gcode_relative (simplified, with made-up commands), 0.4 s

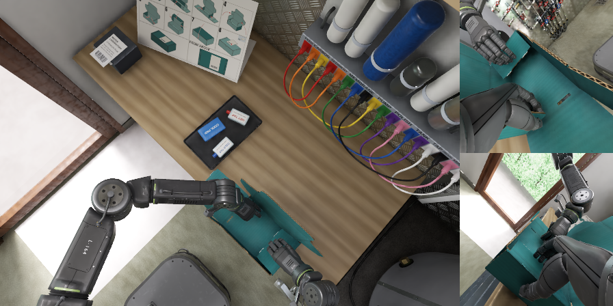R 526 -64 54, 9 12 -99, -1 99 11, 52, tips 13 6 105, 17 70 105, 3 70 105, -10 66 102, -23 69 92. L 549 119 14, 12 19 -97, -7 98 19, 0, tips 6 -32 104, 19 -41 100, 4 -42 95, -9 -104 97, -24 -88 86. Base. Camera 492 118 1059, 16 15 -98, 70 -72 0

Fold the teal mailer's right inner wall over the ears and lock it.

T1 G91 G1 X0.3 Y-5.0 Z-11.5 A-1.3 B0.0 C0.0 S37.4
T1 M100 (thumb) -0.1 10.3 -0.4
T1 M100 (index) -0.2 -4.0 -0.5
T1 M100 (middle) -0.2 -2.8 -0.5
T1 M100 (ring) 0.0 -2.4 0.0
T1 M100 (little) -0.1 -3.5 0.0
